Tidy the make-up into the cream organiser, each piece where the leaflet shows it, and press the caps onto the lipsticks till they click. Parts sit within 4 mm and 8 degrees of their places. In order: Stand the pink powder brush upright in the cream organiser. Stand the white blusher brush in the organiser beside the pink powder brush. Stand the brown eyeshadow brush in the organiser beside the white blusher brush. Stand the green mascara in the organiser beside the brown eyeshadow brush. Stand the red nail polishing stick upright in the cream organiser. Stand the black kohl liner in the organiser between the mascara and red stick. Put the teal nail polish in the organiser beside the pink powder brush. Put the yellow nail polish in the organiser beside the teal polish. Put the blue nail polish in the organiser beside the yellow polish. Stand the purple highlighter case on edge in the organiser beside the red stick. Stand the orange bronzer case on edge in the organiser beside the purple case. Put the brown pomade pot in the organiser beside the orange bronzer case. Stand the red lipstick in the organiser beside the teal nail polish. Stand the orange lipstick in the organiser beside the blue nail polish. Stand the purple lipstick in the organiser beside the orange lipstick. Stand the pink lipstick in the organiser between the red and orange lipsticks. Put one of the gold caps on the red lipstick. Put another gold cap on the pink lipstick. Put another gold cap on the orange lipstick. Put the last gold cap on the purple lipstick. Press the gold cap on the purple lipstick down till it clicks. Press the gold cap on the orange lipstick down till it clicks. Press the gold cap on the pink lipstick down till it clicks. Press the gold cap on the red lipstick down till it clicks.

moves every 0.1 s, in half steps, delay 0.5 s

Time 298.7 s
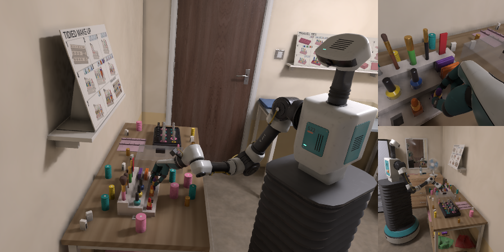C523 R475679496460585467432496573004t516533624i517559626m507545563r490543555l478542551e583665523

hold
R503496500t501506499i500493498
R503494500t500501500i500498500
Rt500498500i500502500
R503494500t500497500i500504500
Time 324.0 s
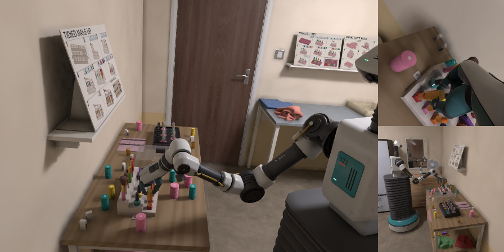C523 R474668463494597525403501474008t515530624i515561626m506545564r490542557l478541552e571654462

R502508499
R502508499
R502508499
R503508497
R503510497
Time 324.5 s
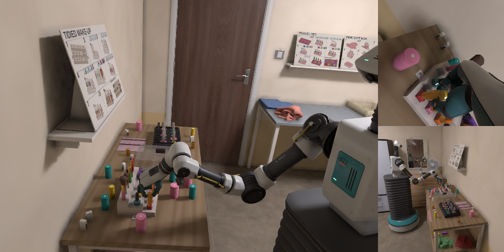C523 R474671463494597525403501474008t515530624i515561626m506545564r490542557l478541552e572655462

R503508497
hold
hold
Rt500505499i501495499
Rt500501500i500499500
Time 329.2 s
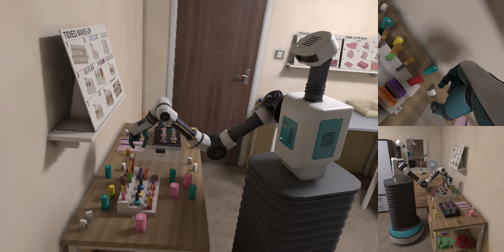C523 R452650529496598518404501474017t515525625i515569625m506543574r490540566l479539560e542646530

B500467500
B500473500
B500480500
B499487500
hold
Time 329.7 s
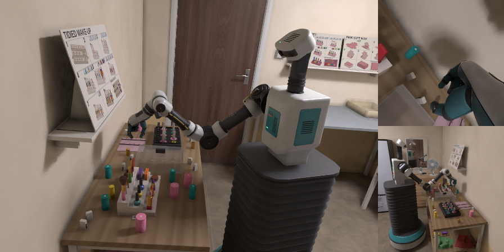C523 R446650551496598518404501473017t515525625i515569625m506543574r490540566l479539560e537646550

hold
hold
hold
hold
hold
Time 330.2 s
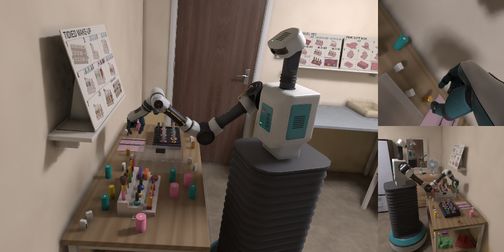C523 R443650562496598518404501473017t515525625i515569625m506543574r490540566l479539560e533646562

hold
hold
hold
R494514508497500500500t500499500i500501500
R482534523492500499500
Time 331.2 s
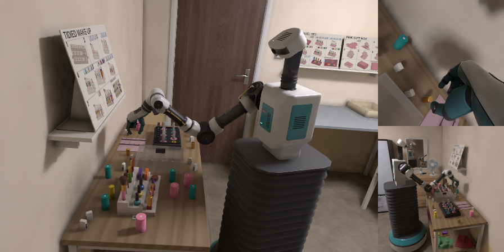C523 R442653563497599516404501473018t515524625i515570625m506543574r490540566l479539560e534646565

R479546528490500501500
R489524515
R497506505498500501500
hold
hold
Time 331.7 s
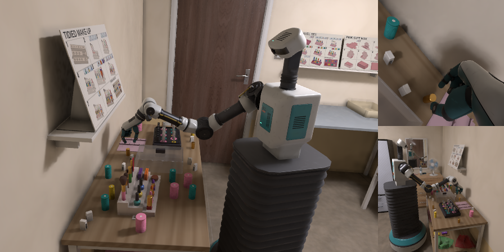C523 R433670573500600504404501473018t515524625i515571625m506543574r490540566l479539560e533644573

hold
hold
R502520499
R502540499
R503546497
R503532497
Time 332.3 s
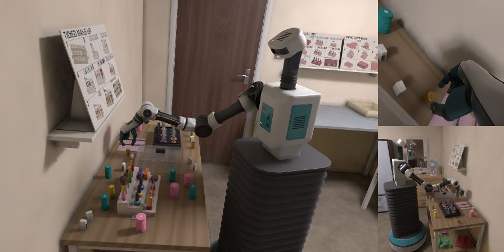C523 R431675575500600500404500473018t515524625i515571625m506543574r490540566l479539560e532641575

R503516497
R502504499
hold
hold
hold
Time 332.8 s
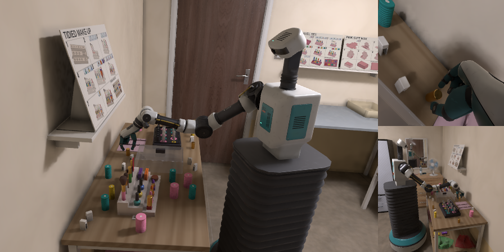C523 R431683575500600500404500473018t515524625i515571625m506543574r490540566l479539560e532642575

hold
hold
R503494497
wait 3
Rt500506500i500496500
hold
Rt500506500i500495500
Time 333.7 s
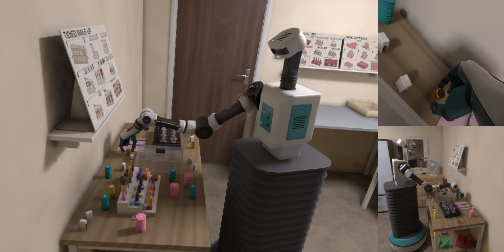C523 R431684575500600500404500473018t515524625i515571625m506543574r490540566l479539560e533643574

Rt500505500i500495500
Rt500505500i500495500
Rt500505500i500495500
Rt500502499i500498499
Rt501506498i501494498m500500498r500500498l500501498
R503482500t501507497i501493497m500500497r500500497l501500497
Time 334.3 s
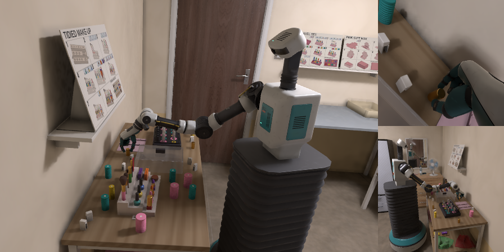C523 R431684575500600500404500473010t515530625i515566625m506543574r490540566l479539560e533643574

R503458500t501508498
R505430496i501493499m500500497r500500497l501501497
R509406492m500500497r500500497l501500498
R514394488m500500497l500500498
R517388486i501493498m500500497r500500497l500500498
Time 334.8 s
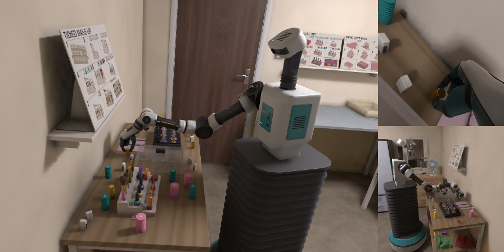C523 R431684575500600500404500473007t515532624i515564625m506543573r490540565l478539559e533643574

R521390482
R523392481m500500497r500501498l500501498
R528408477
R531432474
R528462477m500501499r499501499l500501499
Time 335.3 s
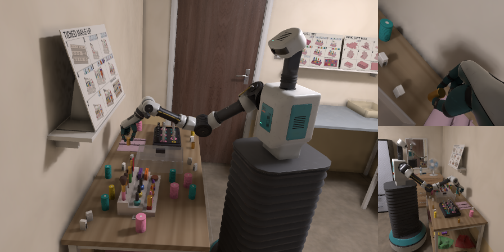C523 R432665574499600500404500473006t515532624i516563626m507544568r490540561l479539555e531641576

R517482486
hold
hold
hold
R502496499500502500500
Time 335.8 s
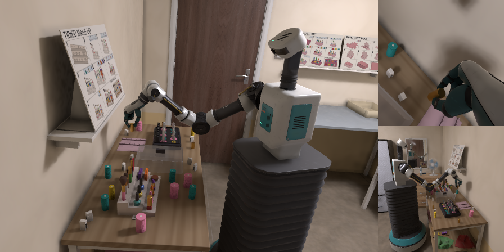C523 R438643569499600500404499473006t515532624i516563625m507544565r490541559l479540553e529637575

B500500501
B498501508
B493504520
B488506535
B484508549
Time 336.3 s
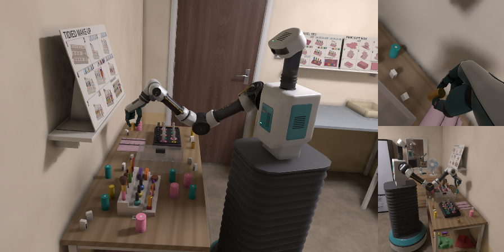C523 R439642568500600500404500474007t515532624i516563625m507545565r490542558l478541552e529638575

B480510562
B477512569
B475512574
B475512576
B476512575
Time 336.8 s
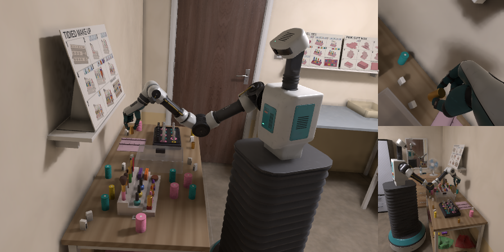C523 R440642551500600500406500465007t515532624i516563625m507545565r490542558l478541552e528638566

B477511570
B480510561
B483508551
B488506538
B493504522
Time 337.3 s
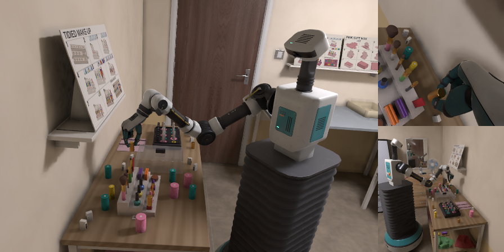C523 R451642503500600500419500442007t515532624i516563625m507545565r490542558l478541552e532638541

hold
hold
hold
hold
hold
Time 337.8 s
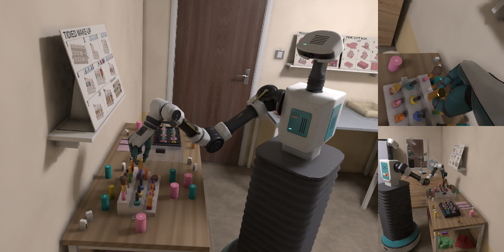C523 R463642477500600500429500430007t515532624i516563625m507545565r490542558l478541552e537638527

hold
hold
hold
R514522498498500501500
R527548495
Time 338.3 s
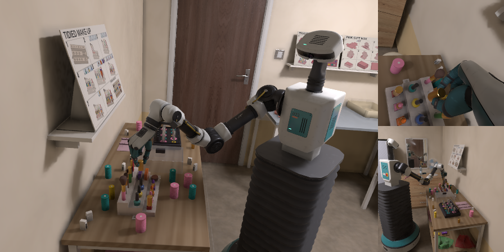C523 R464643476500600500429500429007t515532624i516563625m507545565r490542558l478541552e538638526

R542578494498500504500
R546586493497500505500
R546584493
R535564495498500504500
R520534496
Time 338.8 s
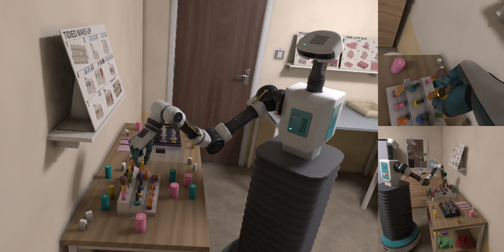C523 R465646476500600500429499429007t515532624i516563625m507545565r490542558l478541552e538639527

hold
hold
R502496499
hold
R502498499
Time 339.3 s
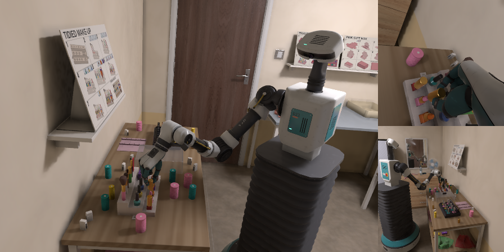C523 R474665474496600498429496429007t515532624i516563625m507545565r490542558l478541552e552653533

R502502499499500498500
R502506499
R503508500
R503508500
R503508500
R503508500
R503510500
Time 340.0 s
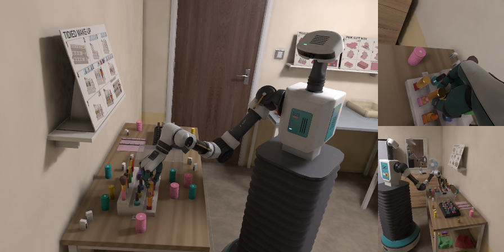C523 R474666474497600497429496429007t515532624i516563625m507545565r490542558l478541552e552653533

R503508500
R503508500
R503508500
R503510500
R503508500
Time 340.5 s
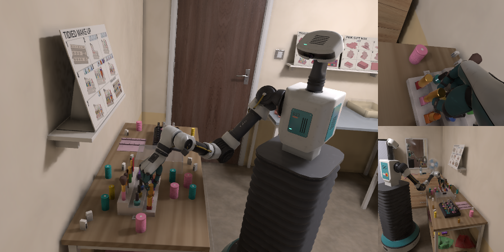C523 R474669474497600497429496429007t515532624i516563625m507545565r490542558l478541552e553654533

R502508499
R502508499
R504510499
R504508499t502507498r500501499
R503504500
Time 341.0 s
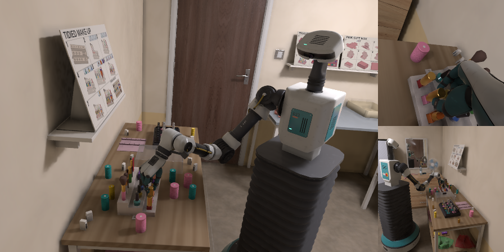C523 R474673474497600497429496429007t515532624i516563625m507545565r490542558l478541552e554655534

hold
hold
Rt501504499i500496499
R503496500t500501500i500499500
Rt500498500i500502500
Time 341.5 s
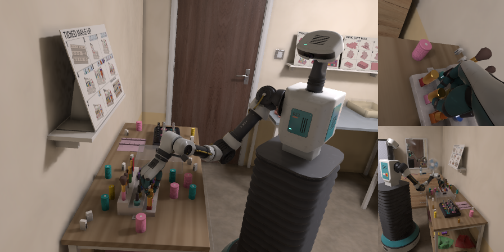C523 R474675474497600497429496429007t515532624i516563625m507545565r490542557l478541552e555656534

R503494500t500496500i500504500
Rt500492500i500507500m500500502r500499501l500499501
R503490500m500501503r500498503l501498503
R503478500i500503500m500499507r500497504l501497503
R502462499m500499507r500499506l501499505
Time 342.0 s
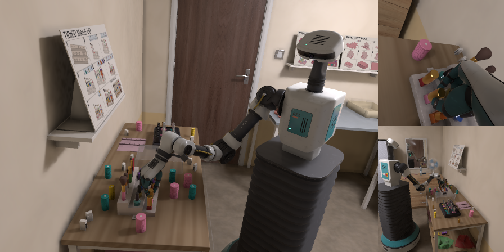C523 R474675474497600497429496429008t516531624i515564626m507545565r490542557l478541552e555656534

R503444500502500499500r500500505
R503434503
R502436509502498499500m500500502r500500502l500500502
R503448513502498499500
R503468510r500500501
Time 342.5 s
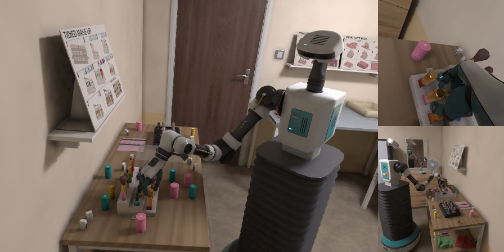C523 R474672474497600497429496429019t515523624i515571625m507544571r490540561l479538555e554655534

R503486503502500499500l500500501
hold
hold
R503496500
B500500498
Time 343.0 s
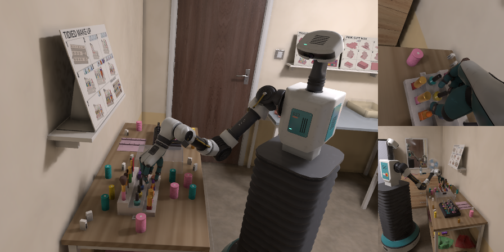C523 R474659476498600498430497429019t515523625i515571625m507543574r490540565l479539559e549651533

B500502492
B501504482
B502506472
B502508462
B503509454
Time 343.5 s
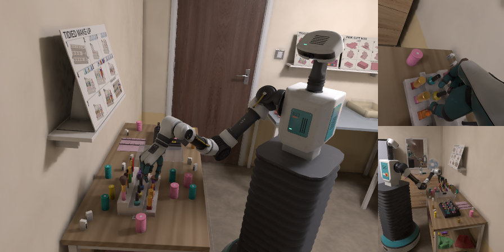C523 R474659476498600499430498429019t515523625i515571625m507543574r490540566l478539560e549651533

B504511445
B504512438
B504514431
B505515425
B505516421
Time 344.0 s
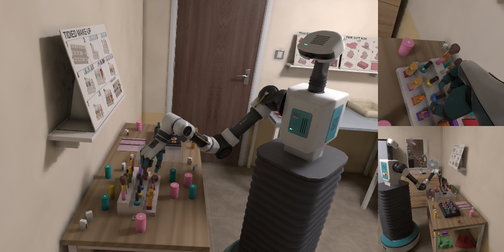C523 R473659488498600499424498436019t515523625i515571625m507544574r490540566l478539560e551651537

B505516419
B506517415
B506517415
B506518415
B505517416
